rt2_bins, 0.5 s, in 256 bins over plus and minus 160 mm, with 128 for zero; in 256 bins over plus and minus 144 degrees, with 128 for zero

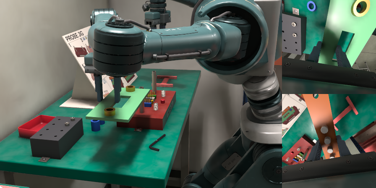R 333 -329 199, 0 0 -100, -47 -88 0, 40. L 360 208 142, 1 1 -100, -100 -1 -1, 39. Base. Camera 38 1051 456, 25 -91 -32, -97 -25 -3

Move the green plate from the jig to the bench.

0 128 128 128 128 128 128 186 130 167 58 128 128 128 187 128 128 128
